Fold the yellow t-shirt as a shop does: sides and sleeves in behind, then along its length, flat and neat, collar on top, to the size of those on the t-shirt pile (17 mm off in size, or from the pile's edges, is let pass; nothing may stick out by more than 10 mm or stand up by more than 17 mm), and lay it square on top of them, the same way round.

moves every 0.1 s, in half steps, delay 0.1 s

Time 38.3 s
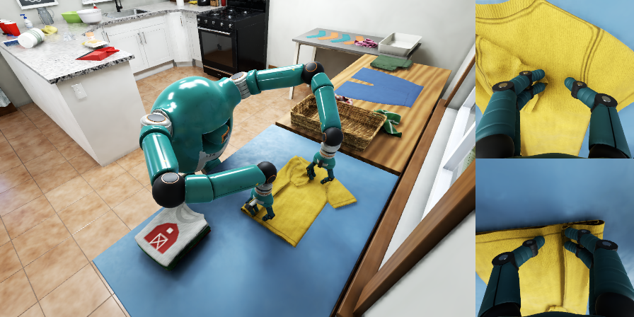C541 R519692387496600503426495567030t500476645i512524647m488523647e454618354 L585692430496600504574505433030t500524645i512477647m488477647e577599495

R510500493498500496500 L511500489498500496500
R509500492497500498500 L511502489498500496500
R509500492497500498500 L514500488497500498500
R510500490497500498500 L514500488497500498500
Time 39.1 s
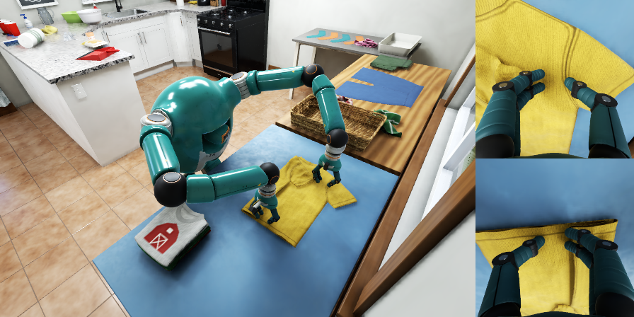C541 R523691383500600499426500567030t500476645i512524647m488523647e455618354 L590692425500600500574500433030t500524645i512477647m488477647e576601492

R513488487 L514486488
R509492492
L502498497
hold
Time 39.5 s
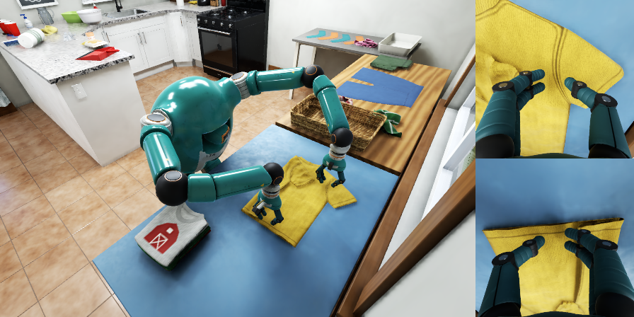C541 R526689380500600500426500567030t500476645i512524647m488523647e457618355 L593689423500600500574500433030t500524645i512477647m488477647e576601491

hold
R505498496500516500500m500499500 L505498496500516500500i500501500
R509496492500532500500t500504499i500497499m500497499e503490502 L509496494500532500500t500496499i500504499m500503499
R512494491500538500500t500501500i500499500m500499500 L510496493500538500500t500500501i500501500m500501500
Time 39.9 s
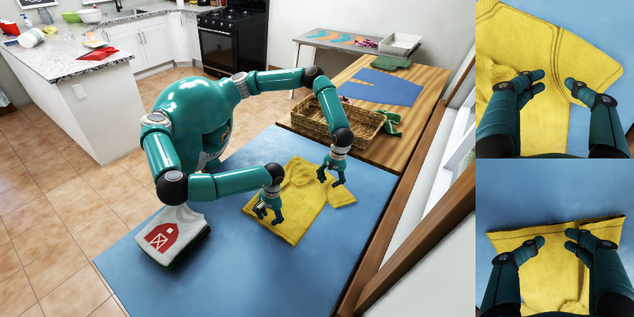C541 R527689380500600500431500573030t500476645i512523647m488523647e457618355 L594689422500600500569500427030t500524645i512477647m488477647e576601491

R510494493500538500500t500503499i500497499m500497499 L510494493500538500500t500497499i500503499m500503499
R509498492500538500500t500499500i500500501m500501500 L510494493501538498500t500501500i500499500m500500501
R509498492498538499500 L510494490501538498500
R509496492498538499500t500499501 L509496492500538500500
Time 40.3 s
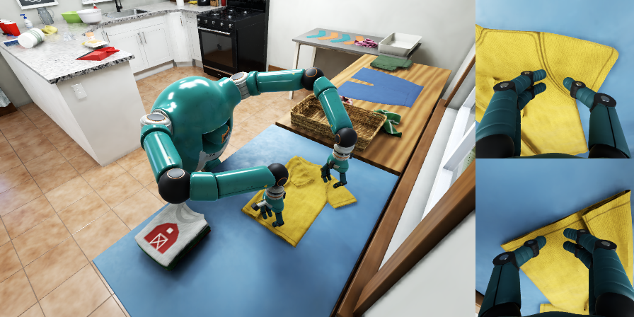C541 R529688378500600500455500589026t500478645i512522646m488521646e458617356 L596688421501600500545500411026t500522645i512479646m488479646e576603490

R509496492500538500500 L510498493500538500500
R510496493500538500500 L510496493500538500500
R510498493500538500500 L509496492500538500500
R510498490500538500500e505494504 L509498492500538500500
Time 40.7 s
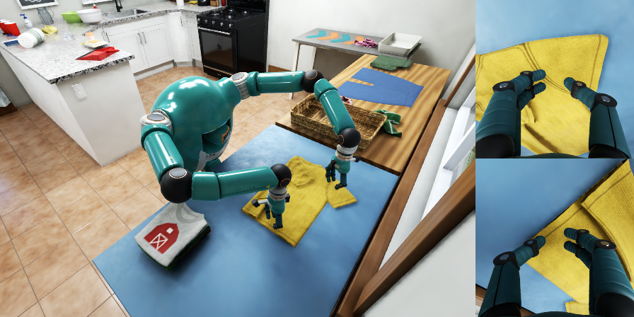C541 R531687376500600500482500598028t500477646i512522647m488522646e459617356 L598687419500600500518500402028t500523645i512478646m488478647e576605488

R509498492500538500500 L509498492500538500500
R509498492498538499500 L509498494500538500500
R509500492498538499500 L509498494500538500500
R510498493500538500500 L509498492500538500500
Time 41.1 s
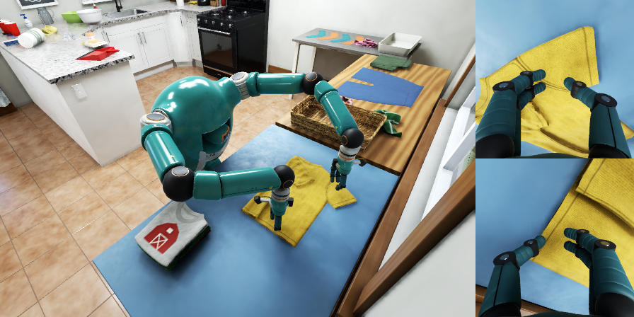C541 R533687375500600499510501599028t500477646i512522647m488522646e461616357 L600687418500600499490499400028t500523645i512478646m488478647e576607487

R510498493500538500500 L509498492500538500500
R509498492500538500500 L508498493500538500500
R509498492500538500500 L509498494500538500500
R510500493500538500500e506492505 L509500492500538500500
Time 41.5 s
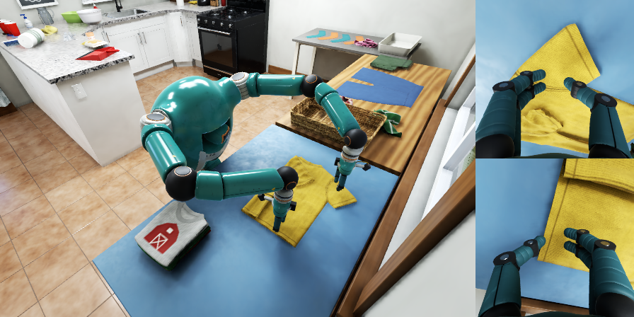C541 R535686373499600500538500593028t500477646i512522647m488522646e462617358 L601686416500600499462499407028t500523645i512478646m488478647e576609485

R510500493498538499500 L508500493500538500500e497502485
R509500492498538499500 L508500493500538500500
R509500492500538500500 L508498493500538500500
R509500492500538500500 L509500494501538498500
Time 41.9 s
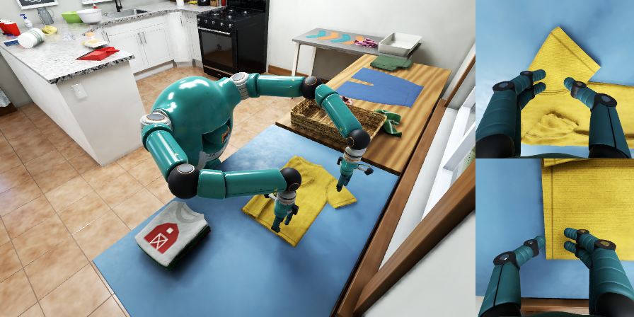C541 R537686371499600500565501576028t500477646i512522647m488522646e465616359 L603686414500600499435499424028t500523645i512478646m488478647e575610483

R509500492500538500500 L509500494501538498500
R508502493500538500500 L508502493500538500500
R509502494498538499500 L508502493500538500500
R510502493498538499500 L508502493500538500500
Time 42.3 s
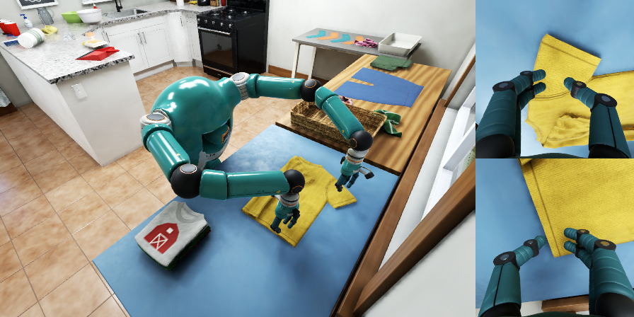C541 R539686370499600500582501557028t500477646i512522647m488522646e466617360 L605686413500600499418500442028t500523645i512478646m488478647e574612481

R509500492501536498500 L508500493502538501500
R509502492501536498500e505496504 L508502493502538501500
R509502492500538500500 L508504493500538500500
R510502493500538500500 L508504493500538500500
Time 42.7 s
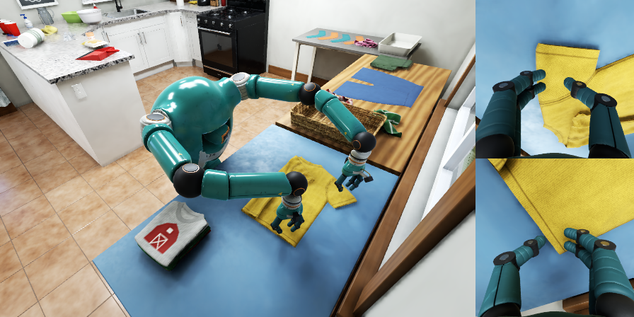C541 R541687368500600500595500532028t500477646i512522647m488522646e467617361 L607687412499600500405499468028t500523645i512478646m488478647e573614478

R509504494498538499500 L509502494500538500500
R508504493498538499500 L509504494500538500500
R509504492500538500500 L506504495500538500500
R509504492500538500500 L505506494500538500500
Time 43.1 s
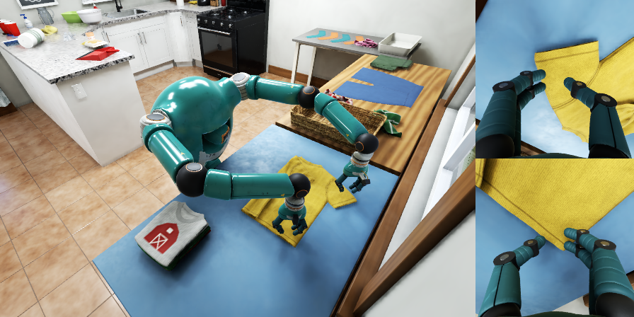C541 R543687367500600500600500504028t500477646i512522647m488522646e469617362 L608688411499600500400499496028t500523645i512478646m488478647e572617476

R508506493500538500500 L508506493500538500500
R508506493500538500500 L508506493500538500500
R510504493500538500500e511498509 L508504493500538500500
R510504493500538500500e511496509 L506504495500538500500
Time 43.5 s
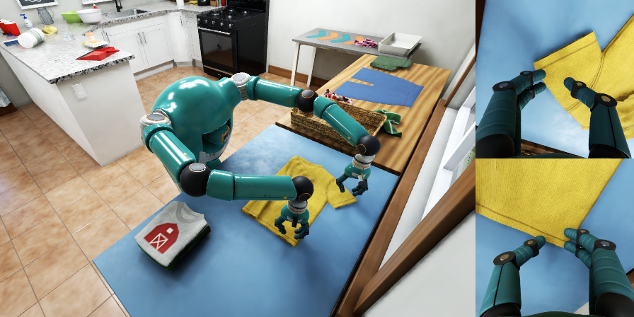C541 R545689365500600501597500475028t500477646i512522647m488522646e471619363 L610689409499600500403499524028t500523645i512478646m488478647e570619473

R509504494498538499500 L506506495500538500500
R508506493498536499500 L508508496501538498500
R509506492498538499500 L506508495501538498500
R509508492500538500500 L506508495502538501500
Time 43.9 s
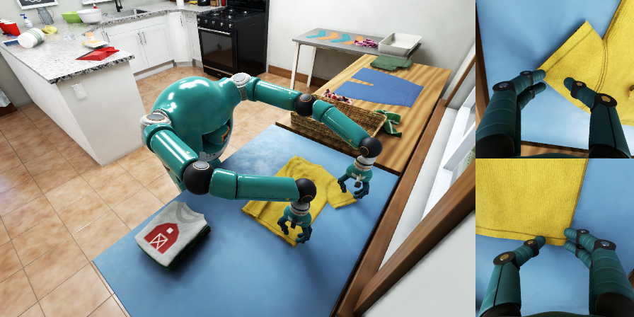C541 R547690363500600500584500446028t500477646i512522647m488522646e473619365 L612690408500600500415500553028t500523645i512478646m488478647e567623468

R509508494500534500500 L506508495502536501500
R505510496500522500500 L504510495500522500500
R501512498 L502512497e473520472
R500510500 L501510498e477516477
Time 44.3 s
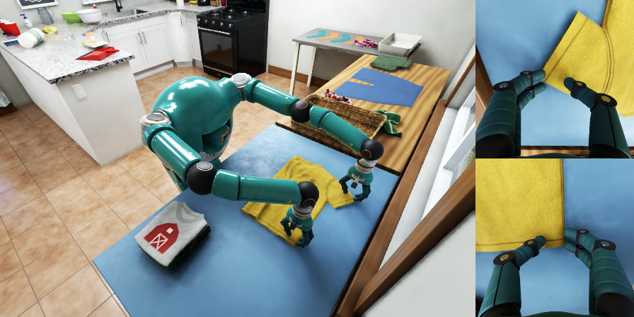C541 R548692362500600500574500433028t500477646i512522647m488522646e475620366 L612692407499600500425499567028t500523645i512478646m488478647e563626463

Le490506490
hold
hold
R499500502 L500502500
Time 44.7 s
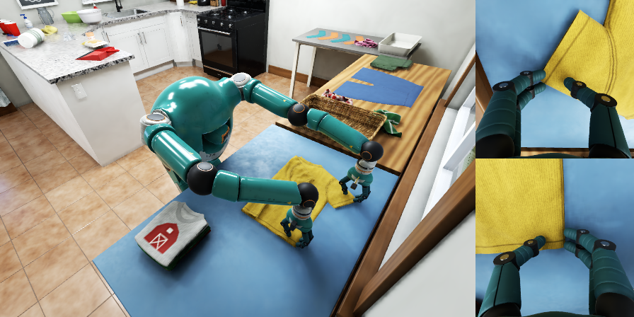C541 R548693363500600500574500433028t500477646i512522647m488522646e475621366 L612693407499600500425500567028t500523645i512478646m488478647e560628460

R499502502 L500504500
R499504502 L500504500
R499506502 L500504500
R499506502 L500506500500498500500
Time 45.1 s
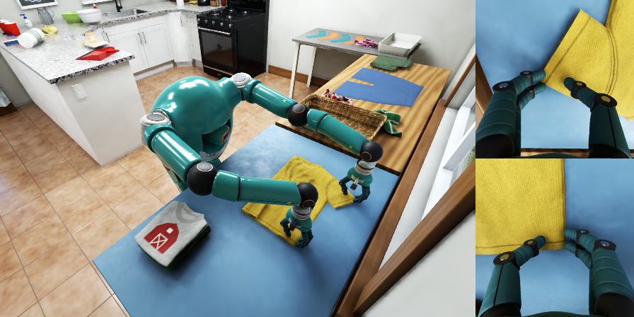C541 R548693363500600500574500433028t500477646i512522647m488522646e475621366 L612694407499600500425500566028t500523645i512478646m488478647e560628460

R499506502 L499506502e505500506
R499506502 L499506502e510498510
Rt500499500 L500504500e510498510
R500508500 Le506500505
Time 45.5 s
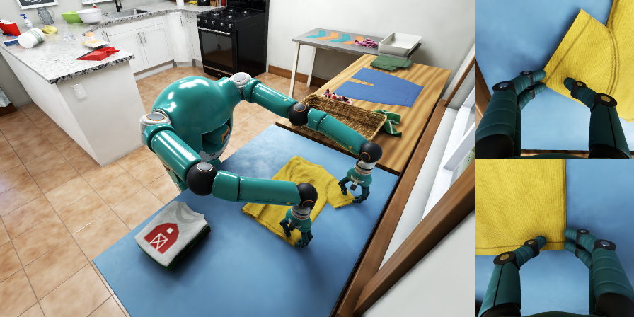C541 R548694363500600500574500433027t500478645i512522647m488522646e474621366 L612695407499600500425500566028t500523645i512478646m488478647e561628461

Ri500500499 L500504500
Lt500500501
Rt500498501 Li500500501
Rt500502501i500496500m500497501 Lt500497501i500503501m500505500
R498506503t500503500m500496500 L499504502t500495500i500504500m500506499
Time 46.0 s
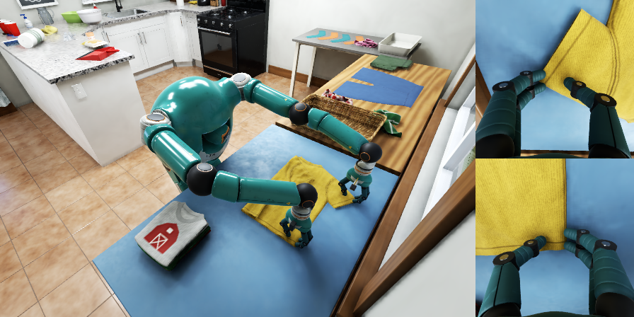C541 R548694363500600500574500433027t500478645i512522646m488522646e475622366 L612695407500600500425500566027t500523645i512478646m488478647e562628462

R496506505t500504500 L496504505t500494500i500505500
R496506505t500504500i500495500m500495500 L495504506t500494500i500505500m500506500
R496506505t500503501i500495500m500495500 L495504506t500494500i500504500
R495506504t500503501 L494506505t500494500i500504500m500504500
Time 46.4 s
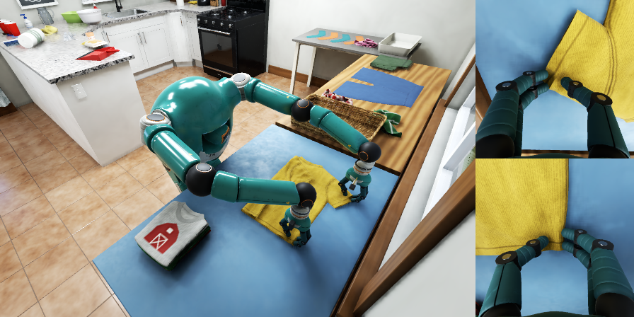C541 R547694364500600500574501433019t500482645i512518646m488518646e474621365 L612695408500600500425500566017t500517646i512482646m488484646e566626466

R495506504t500503501i500495500m500495500 L494506505t500494500i500504500m500505500
R495506504t500503501i500495500m500495500 L495506506t500495500i500504501m500506500
R495506504t500503501i500495500m500495500 L495506506t500495500i500504501
Rt500503501i500495500m500495500 Lt500495500i500504500m500506500
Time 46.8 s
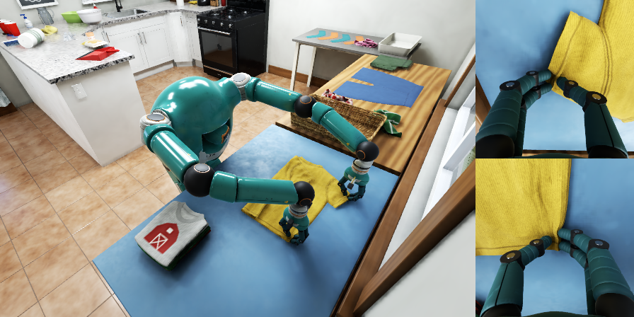C541 R546694365500600500574500433008t500488645i512513647m488513647e473621364 L610695409499600500425500566005t500511646i512487646m488489647e569624470

Rt500503501i500495500m500495500 L499506502t500495500i500505500m500506500
Rt500504501i500495500m500495500 Lt500495500i500505500m500506500
Rt500504500i500495500m500494500 Lt500494499i500505500m500506499
Ri500494500m500494500 Lt500499499i500505500m500506499
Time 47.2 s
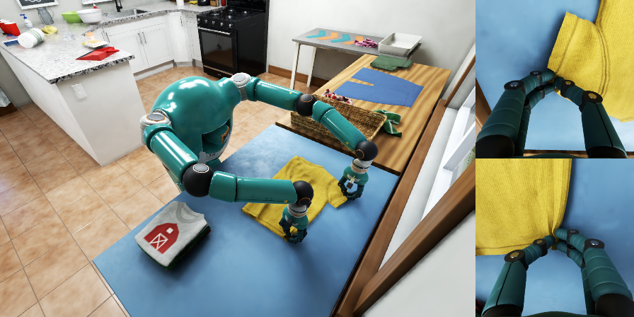C541 R546694365500600500574500433000t500491646i512508647m488508647e472621364 L610694410499600500425500566000t500507646i512491647m488494648e570623472

Rt500499499i500493499m500493499 Li500506500
Rt500502500i500497499m500497499 Li500507499
Rt500512495i500491495m500490495 Li500504499m500504498
Rt500521490i500485492m500484492 Lt500488495i500508496m500510495
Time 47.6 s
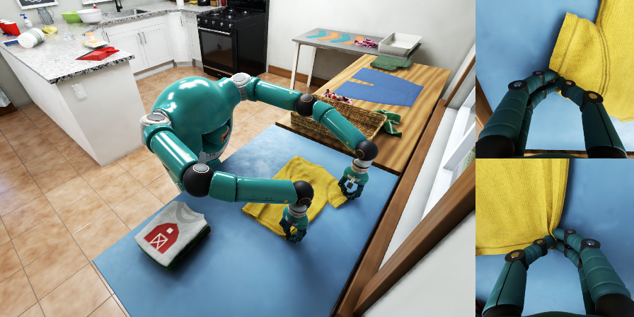C541 R546693365500600500574500433000t500491646i512505648m488506648e472621364 L610694409499600500425500566000t500509646i512494648m488496648e570623472

Rt500527484i500479488m500479488 Lt500479489i500515492m500517491
Lt500472484i500520489m500521488
Rt500525485i500480489 Lm500521488
hold
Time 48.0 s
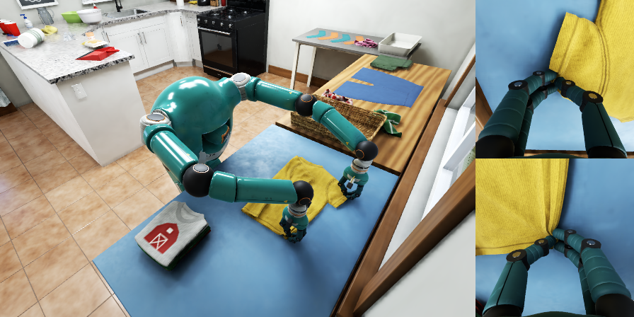C541 R546694365500600500574500433000t500493645i512505647m488505647e472621364 L610694410499600500425500566000t500507646i512495647m488499647e570623472

Lm500513492
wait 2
R500504500 L499500502
R500500500 L498492503
R500498500 L498486503500502500500
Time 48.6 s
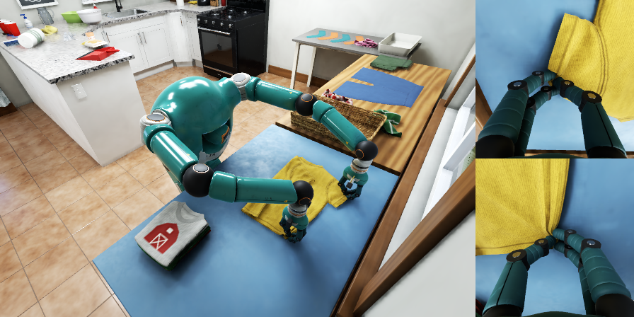C541 R546693365500600500574500433000t500493645i512505647m488505647e472621364 L609694410499600500425499566000t500505645i512494647m488506643e570623472

R497494500 L496480505
R496492502 L492478507500502500500
R499492502 L491476508
R498494503 L488476509
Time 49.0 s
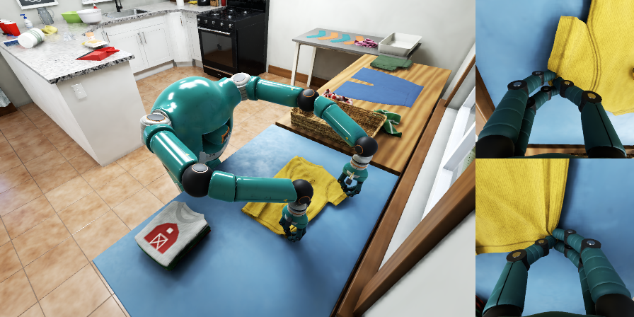C541 R545692366500600500574500433000t500494645i512505647m488505647e472620364 L608690411499600500426500567000t500505645i512494647m488506643e572620475

R496494502 L487476510
R495494504e498488499 L483474512
R496494505 L482472514
R496494505 L482474517
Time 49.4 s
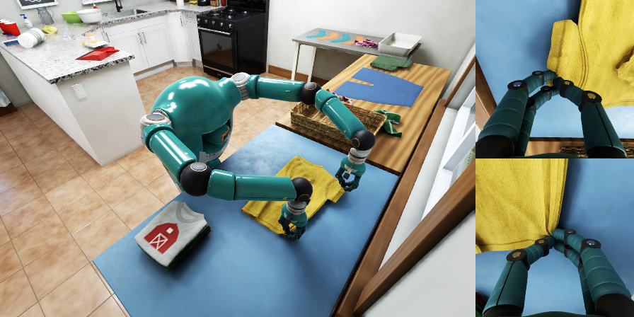C541 R545691366500600500574500433000t500494645i512505647m488505647e471618363 L605684413500600500426500567000t500505645i512494647m488506643e574615480

R494496505 L482476517e507468528
R494494505 L482474514e505470526
R495494504498500499500 L482476514498500499500
R494494505498500496500 L483478515
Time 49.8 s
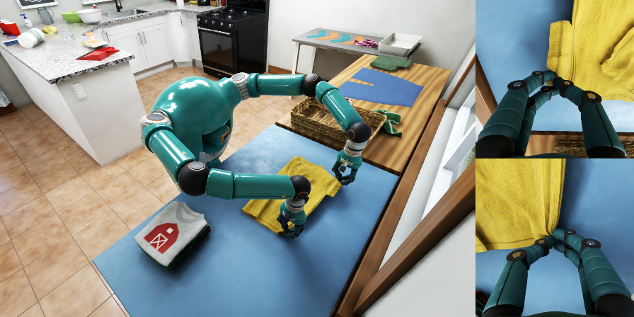C541 R543690367500600500574500433000t500494645i512505647m488505647e470617363 L601679416500600500426500567000t500505645i512494647m488506643e576608486

R494492505498500496500 L485476513497500498500
R494494505497500498500 L483480515497500498500
R495496506497500498500 L482482517495500496500
R494496505496500495500 L481482515495500496500
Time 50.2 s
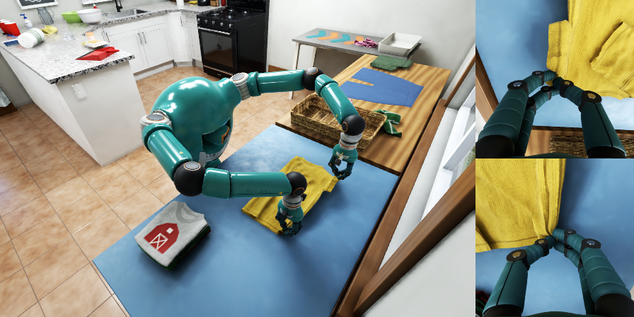C541 R542688368502600498574497433000t500494645i512505647m488505647e468616361 L598674420502600498426503567000t500505645i512494647m488506643e577604493

R492496507496500495500 L479484517496500495500
R492496507496500495500 L475484519496500495500
R492498507496500495500 L474486521495500496500
R494498505494500495500 L476490522494500495500
